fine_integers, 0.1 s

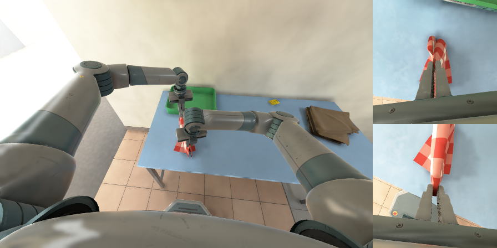R 456 19 182, 15 5 -99, 30 -95 0, 11. L 662 84 183, -6 -2 -100, 30 -95 0, 4. Base. Head 5 52. Camera 132 7 778, 61 5 -79, 9 -100 0
45570,1939,18211,-30687,-4727,-2442,1082,66227,8404,18346,30888,4762,-1023,389,0,0,0,885,9092

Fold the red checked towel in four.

45596,1971,20526,-30753,-4753,-2315,528,66163,8414,20634,30900,4775,-1101,137,4,-4,2,893,9089
